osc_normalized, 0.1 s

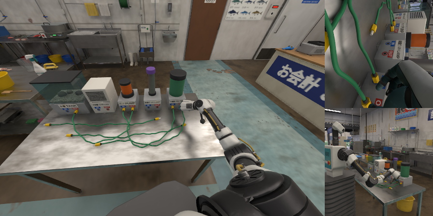R 574 -440 74, 68 -24 -70, 37 93 4, 15, tips 15 25 124, 15 68 125, 6 44 74, -10 40 66, -22 39 58. Base. Head -24 42. Camera 83 -39 659, 66 -30 -69, -41 -91 1

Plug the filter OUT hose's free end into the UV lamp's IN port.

[-0.037, 0.030, 0.022, 0.083, 0.044, -0.075, 0.70, 0.000, 0.000, 0.000, 0.000, 0.000, 0.000, 0.000, 0.000, 0.000, 0.000, 0.000, 0.000, 0.000, 0.000, 0.000, 0.000, 0.000, 0.000, 0.000, 0.000]
